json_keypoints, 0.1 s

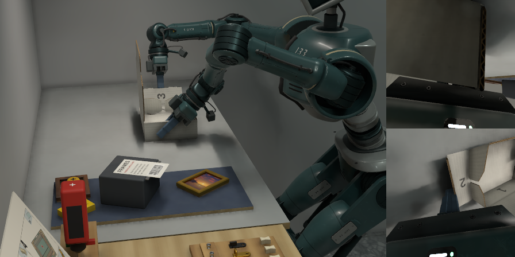R 517 -281 842, -4 40 -91, -9 91 41, 0. L 516 28 827, 71 8 -70, -11 99 0, 9. Base. Camera 484 1681 1505, -4 -93 -38, -100 4 -1
{"right": {"points": [521.3, -329.9, 951.6, 518.0, -290.5, 837.8, 516.1, -272.3, 845.9]}, "left": {"points": [430.0, 19.0, 910.1, 514.2, 42.8, 826.7, 517.3, 13.8, 826.6]}, "base": [0.0, 0.0, 0.000]}

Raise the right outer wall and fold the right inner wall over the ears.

{"right": {"points": [518.9, -302.3, 970.6, 515.8, -270.2, 854.6, 513.7, -251.2, 861.7]}, "left": {"points": [429.4, 18.8, 903.5, 514.6, 38.0, 820.6, 516.7, 18.0, 820.6]}}
